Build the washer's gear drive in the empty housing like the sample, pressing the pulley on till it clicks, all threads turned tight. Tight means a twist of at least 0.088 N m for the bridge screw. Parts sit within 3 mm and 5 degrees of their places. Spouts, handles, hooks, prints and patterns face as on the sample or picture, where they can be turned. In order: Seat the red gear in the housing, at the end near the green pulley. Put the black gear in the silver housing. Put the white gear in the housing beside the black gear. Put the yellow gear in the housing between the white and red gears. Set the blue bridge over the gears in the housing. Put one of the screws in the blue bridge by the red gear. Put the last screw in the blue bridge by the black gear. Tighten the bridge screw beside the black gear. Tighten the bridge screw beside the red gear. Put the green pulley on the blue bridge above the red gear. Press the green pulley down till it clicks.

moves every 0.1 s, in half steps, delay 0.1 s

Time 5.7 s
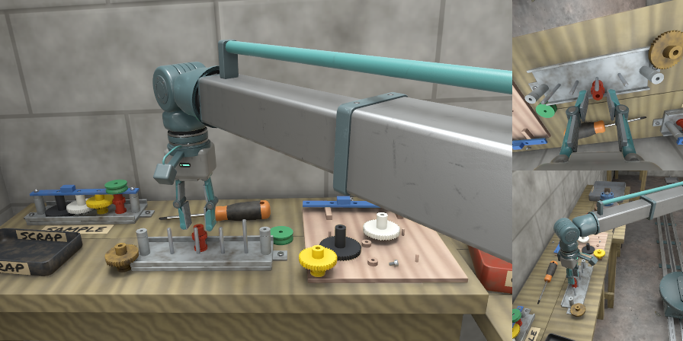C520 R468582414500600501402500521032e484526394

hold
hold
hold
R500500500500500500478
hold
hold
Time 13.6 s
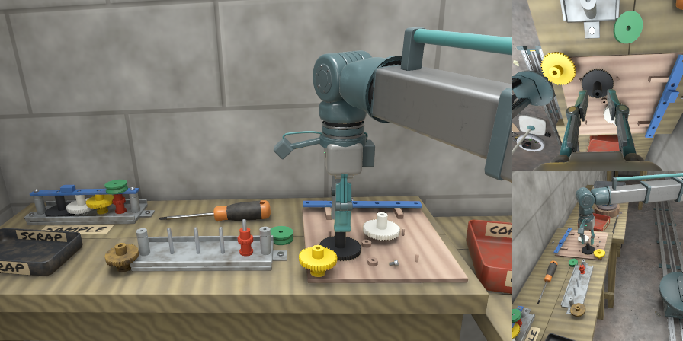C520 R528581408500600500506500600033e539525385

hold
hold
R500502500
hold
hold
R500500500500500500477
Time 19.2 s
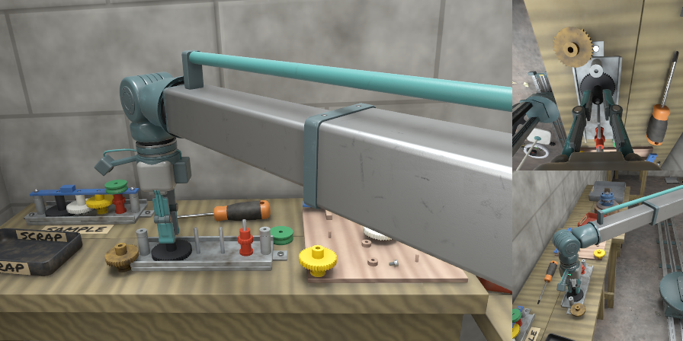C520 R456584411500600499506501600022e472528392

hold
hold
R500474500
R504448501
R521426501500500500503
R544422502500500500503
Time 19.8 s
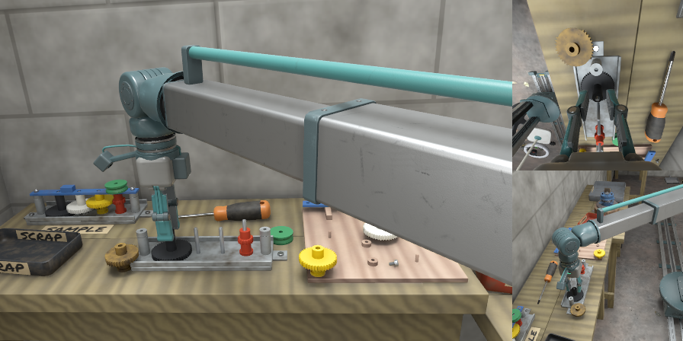C520 R456581411500600499506501600030e472525392

R580444505500500500503
R612470508
R635492509
R644502510
R644504510
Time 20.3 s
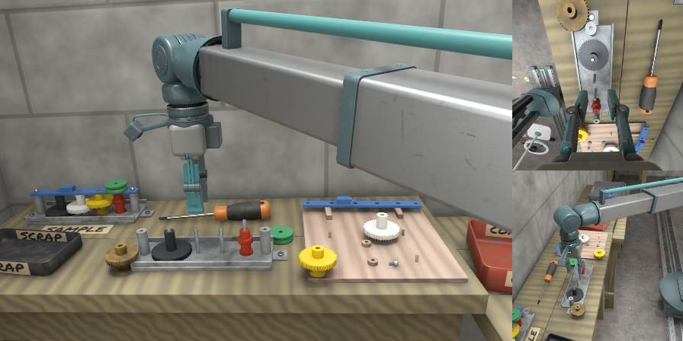C520 R473571412500600499506501600033e488516393

R644502510
R645502511
R645504511
R644504510
R644504510502500501500
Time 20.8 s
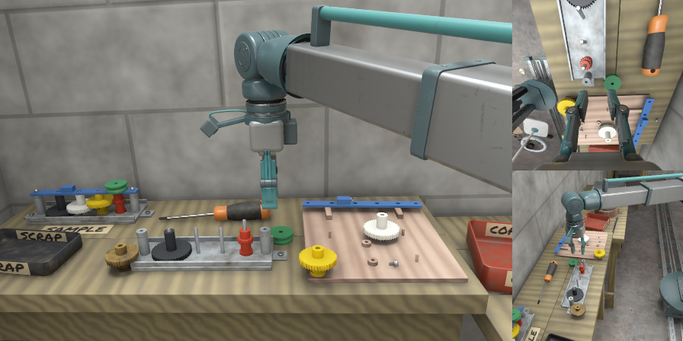C520 R503571414500600499506501600033e515517393

R645502508
R645502508
R644504510
R637510510
R609522509
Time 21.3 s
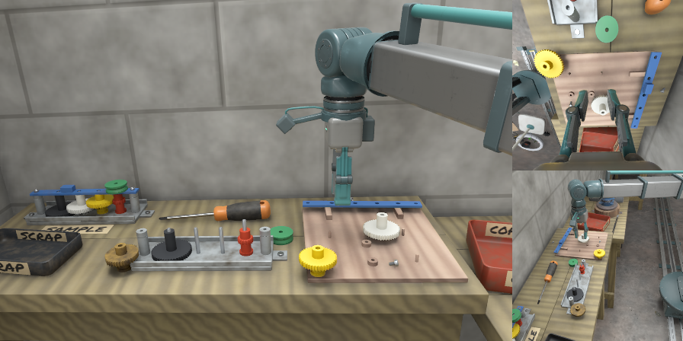C520 R533572416499600500506500600033e543518393

R576532504
R539528502
R518518502
R504506501
hold
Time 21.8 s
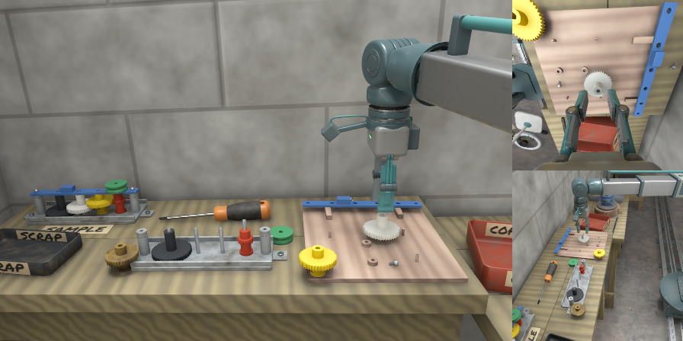C520 R548577417499600500506500600033e556522393

hold
R500514500
R499530502
R499540502
R499540502
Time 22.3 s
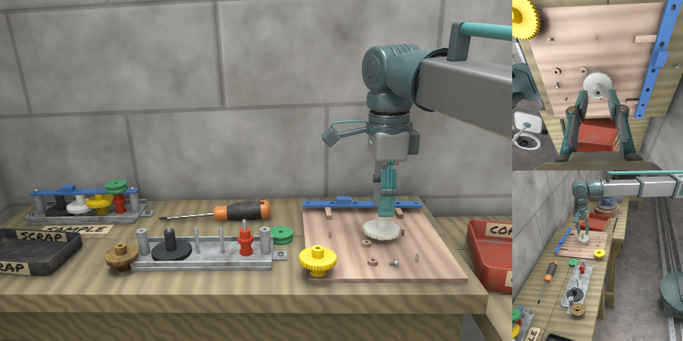C520 R548580417499600500506500600033e556524394

R500528500
hold
R500504500501502498500
hold
hold
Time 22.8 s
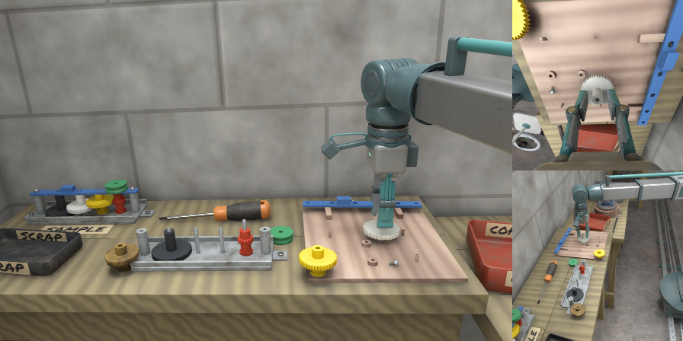C520 R548584418500600500506500600033e556528394

R500500500500500500500
R500500500500500500477
hold
hold
hold
hold
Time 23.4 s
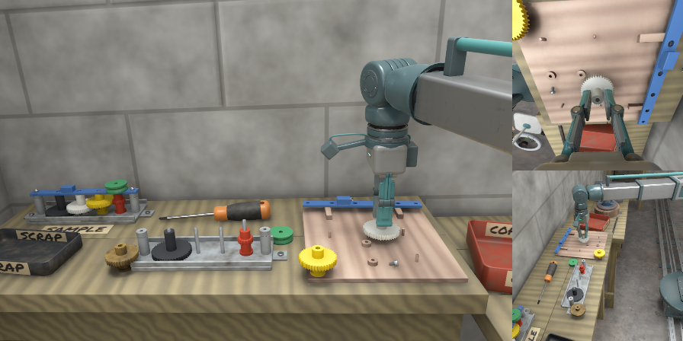C520 R548584418500600500507500600017e556528393

hold
hold
R500500500500500500493
R500486500
R500462500
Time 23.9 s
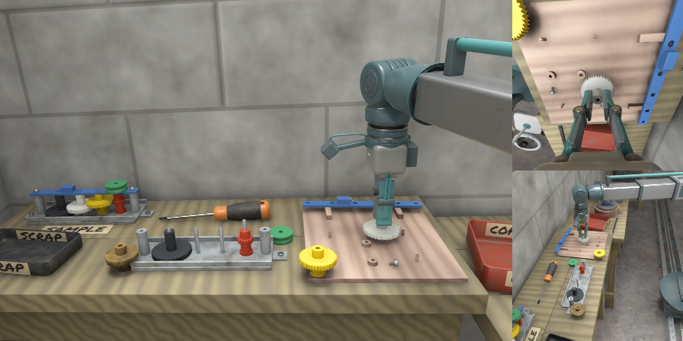C520 R548584418500600500507500600016e556528393

R496430499
R491400499
R464402496
R426430492
R388464489
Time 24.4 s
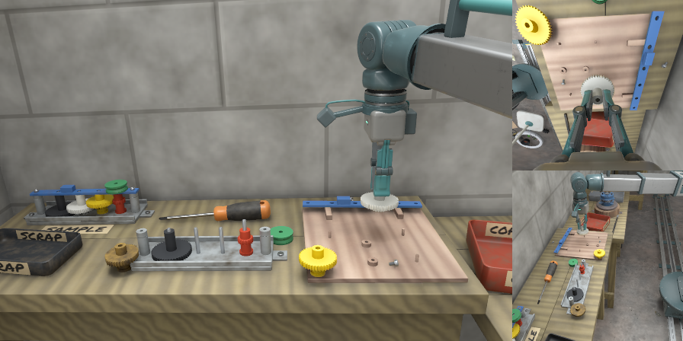C520 R545569417500600501507499600016e554516393

R369488489
R360496488
R360498488
R358500487499498502500
R361500486
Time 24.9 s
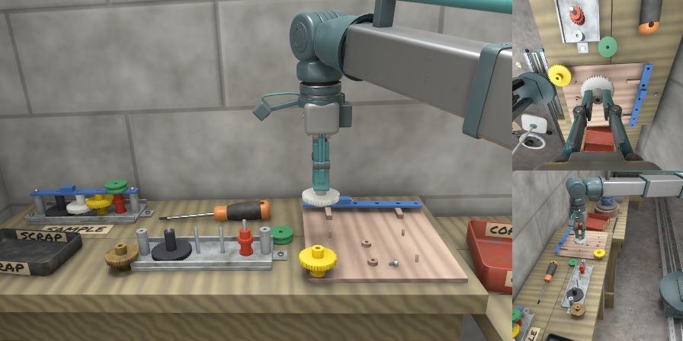C520 R518566415501600500507500600016e532512393

R361500486
R361500486
R360500488
R358502487
R366502486
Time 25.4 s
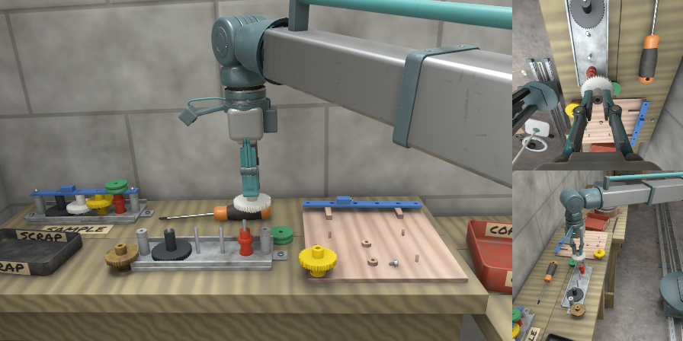C520 R489566412500600500506500600016e506512392

R379506488
R406514491
R439526494
R469530496
hold
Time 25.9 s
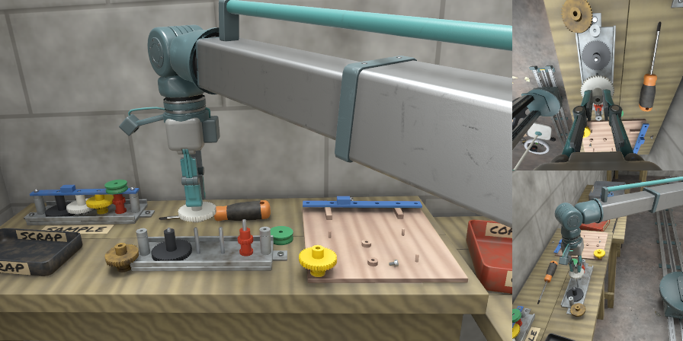C520 R469569410500600500506500600016e484514391

hold
hold
hold
R501508503
R501514503501500498500
R501522503
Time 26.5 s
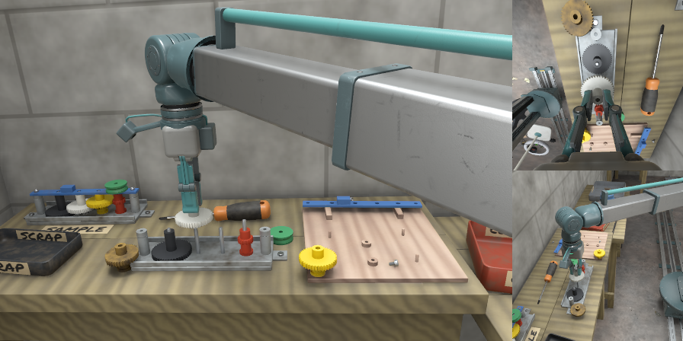C520 R468571410500600500506500600016e483516391

R500528500
R500536500
R500542500
R500544500
R500544500
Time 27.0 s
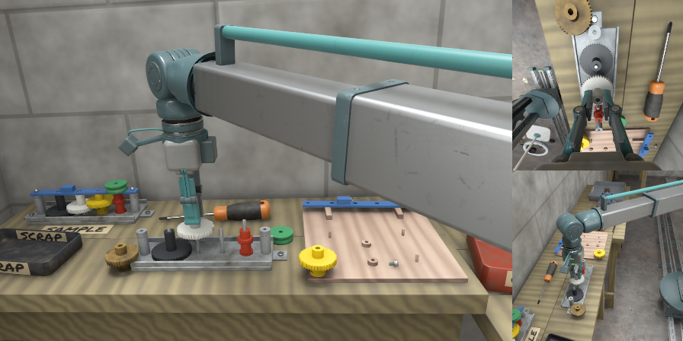C520 R468577410501600500506500600016e483522391

R502538501
R502528501
hold
hold
R500502500
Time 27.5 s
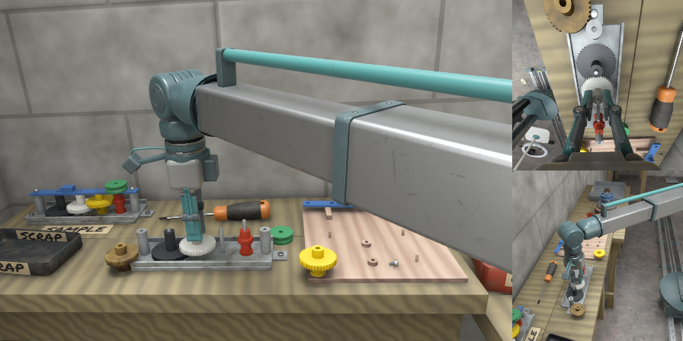C520 R468584410501600500506500600016e483528391

hold
hold
R500500500500500500514
hold
hold
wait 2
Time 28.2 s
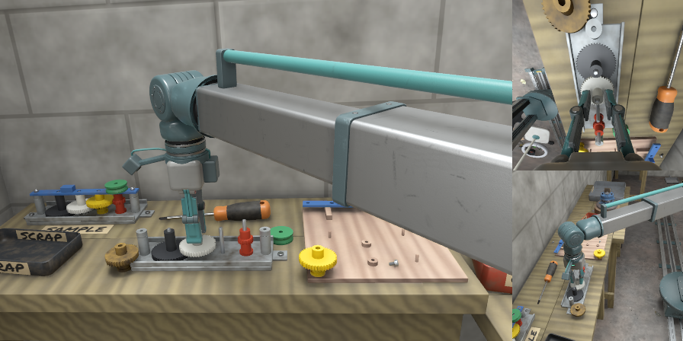C520 R468584410501600500506500600030e483528391

hold
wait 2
R500476500
R503452499
R515428495
R534422489
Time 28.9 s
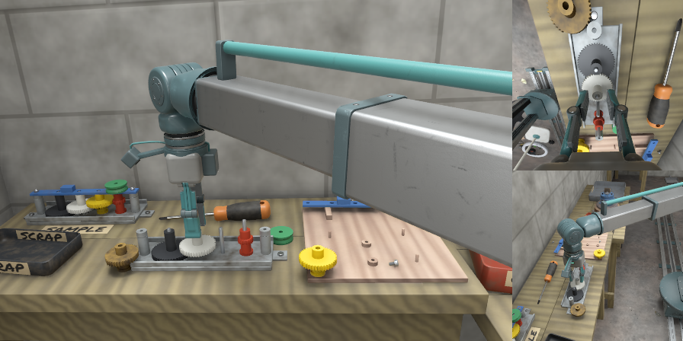C520 R468580410501600500506499600030e483526390

R567444474
R598472463
R618494455
R626502453
R629504453
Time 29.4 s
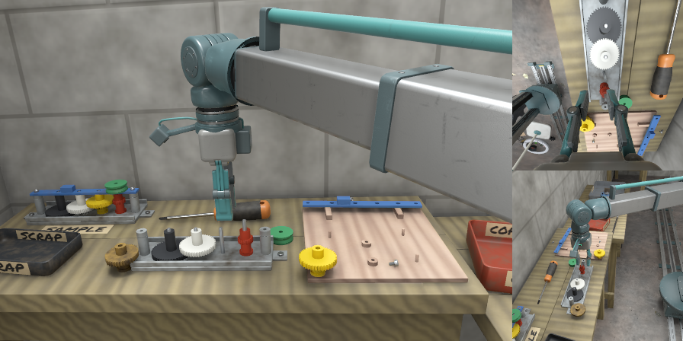C520 R485571404500600501506499600030e496517385

R629504453
R628506454
R619510456499500502500
R595520464
R567530474
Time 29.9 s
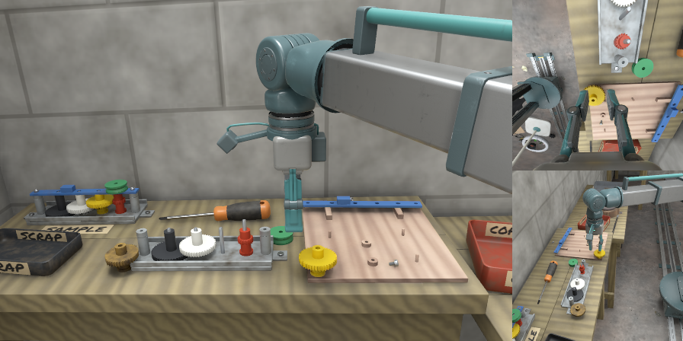C520 R510573395500600500506500600030e521518374

R535526487
hold
hold
hold
hold
R503516499
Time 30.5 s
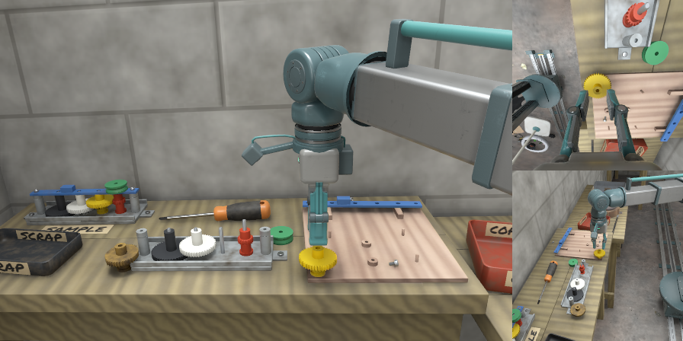C520 R517576392499600500506500600030e529522370

R503532499
R503542499
R500540500501500498500
R500528500
hold
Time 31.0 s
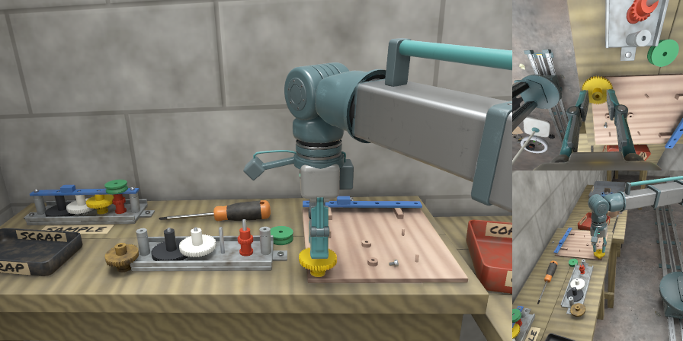C520 R517583392500600500506500600030e530526370

hold
hold
hold
R500500500500500500480
hold
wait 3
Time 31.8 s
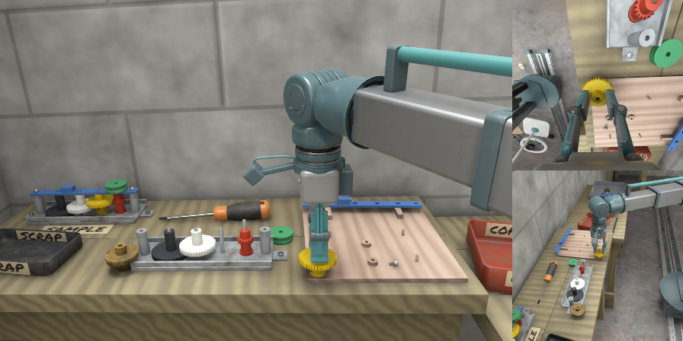C520 R517584392500600500506500600024e529528370

hold
hold
hold
R500488500
R500466500
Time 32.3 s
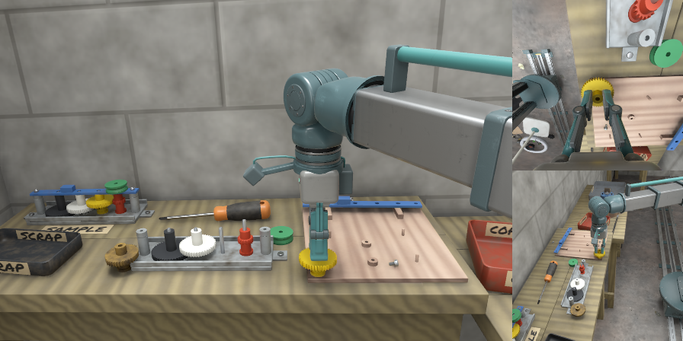C520 R517584392500600500506500600017e529528370

R497434501
R496404502
R473404511
R439426527
R406460541
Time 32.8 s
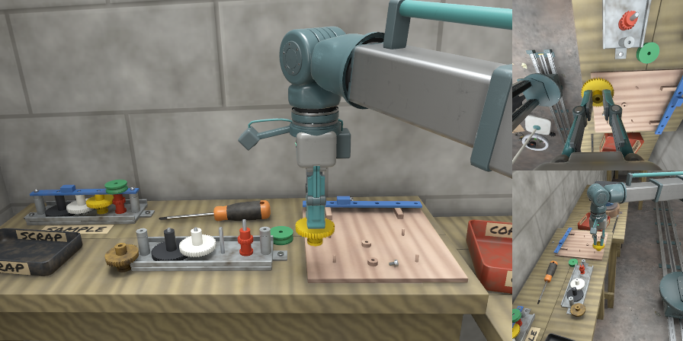C520 R514567394500600501506499600017e526514372

R385484552
R379494555
R379498555
R385502552
R396506547
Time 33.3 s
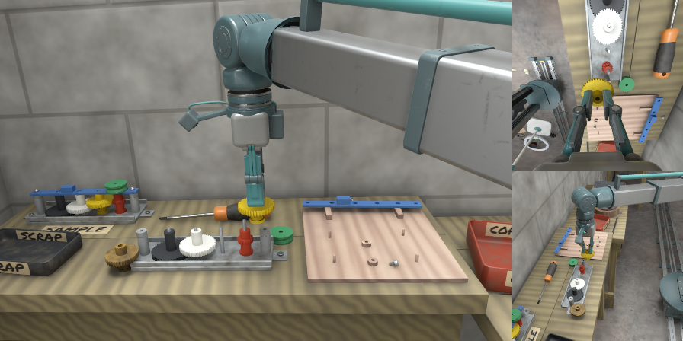C520 R492565404501600500506500600017e508512382

R419516536500500500500
R450528522
R476530511
R491520503
hold
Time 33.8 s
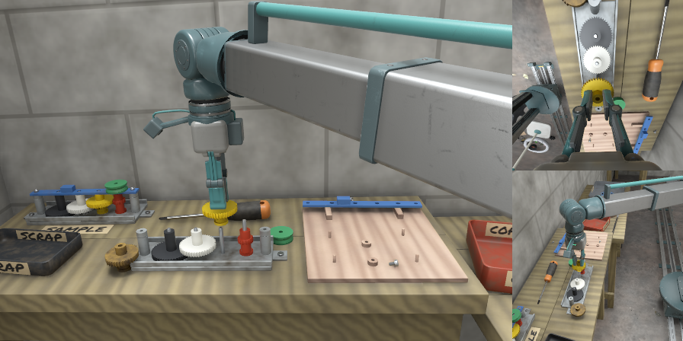C520 R479570410501600500506500600017e493515389

hold
hold
R500508500
R502514501
R502522501
R502528501
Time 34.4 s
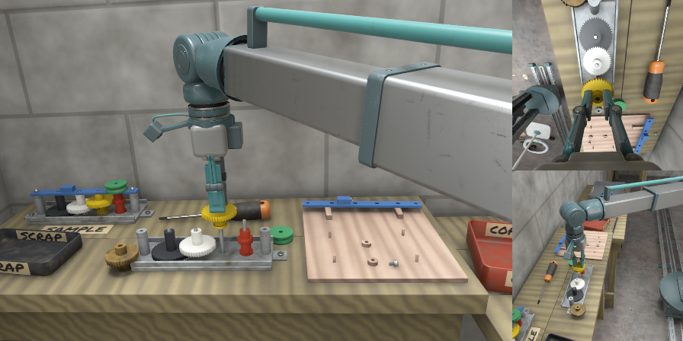C520 R479571410501600500506500600017e493517389

R500536500
R500542500
R500546500
R500544500
R500538500
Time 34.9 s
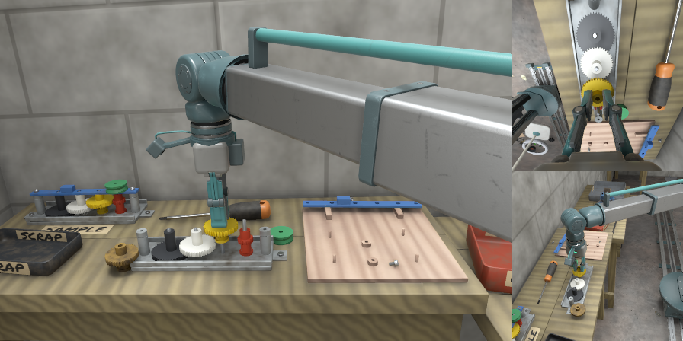C520 R479579410501600500506500600017e493525389

R500528500
hold
hold
hold
hold
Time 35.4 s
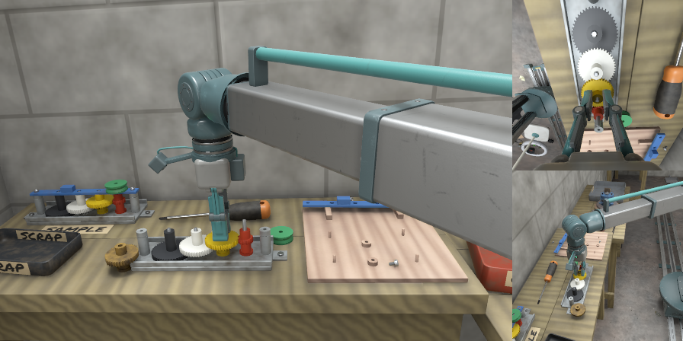C520 R479584410501600500506500600017e493528389

R500502500500500500513
hold
hold
R500500500
hold
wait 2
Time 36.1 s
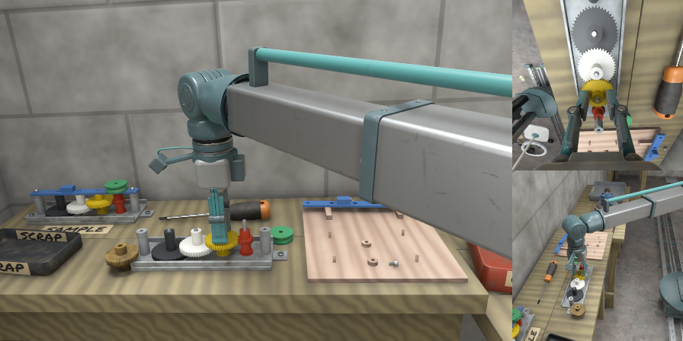C520 R479584410501600500506500600030e493528389

hold
R500478500
R502454501
R512430508
R528424516500502500500
R556444534
